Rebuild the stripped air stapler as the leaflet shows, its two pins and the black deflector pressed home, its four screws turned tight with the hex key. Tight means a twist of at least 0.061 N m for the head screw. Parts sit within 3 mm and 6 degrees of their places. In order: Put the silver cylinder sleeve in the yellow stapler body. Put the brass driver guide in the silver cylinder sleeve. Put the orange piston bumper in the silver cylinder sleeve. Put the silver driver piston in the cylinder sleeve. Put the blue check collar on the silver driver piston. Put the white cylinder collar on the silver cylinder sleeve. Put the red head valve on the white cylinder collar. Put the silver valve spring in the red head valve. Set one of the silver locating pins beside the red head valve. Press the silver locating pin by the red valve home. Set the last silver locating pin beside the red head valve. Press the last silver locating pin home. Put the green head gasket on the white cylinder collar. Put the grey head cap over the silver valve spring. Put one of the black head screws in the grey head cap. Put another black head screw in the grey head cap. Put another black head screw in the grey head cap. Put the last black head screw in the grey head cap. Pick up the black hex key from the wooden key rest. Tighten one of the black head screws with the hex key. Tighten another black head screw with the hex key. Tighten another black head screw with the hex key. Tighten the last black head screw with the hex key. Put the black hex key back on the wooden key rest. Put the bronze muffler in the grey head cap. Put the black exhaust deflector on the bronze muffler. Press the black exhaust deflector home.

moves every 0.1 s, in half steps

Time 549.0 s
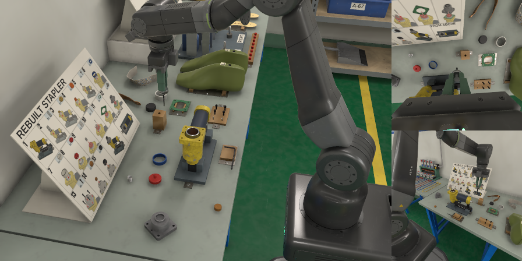C538 R479671516500600500521500598012e546575464

R544452413
R546456410
R545462408
R545466408
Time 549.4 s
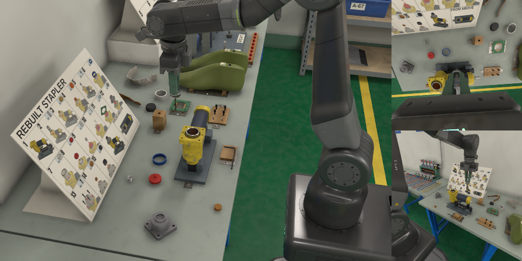C538 R488661497500600500521500598012e561567452

R547474408
R546484410
R538504428
R524524452
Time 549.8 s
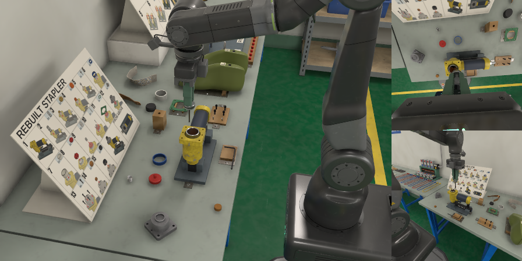C538 R498658478500600501521499598012e576564444

R511540475
R505546493
R500544500
R500538500
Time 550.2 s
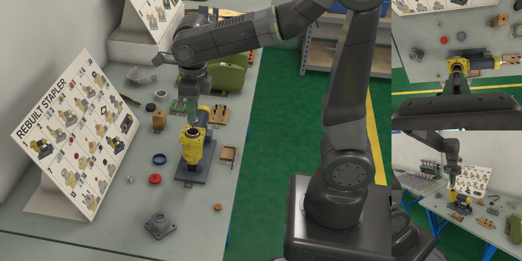C538 R499668475500600500521500598012e574564444

R502522500
R502506500
hold
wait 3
R500500502
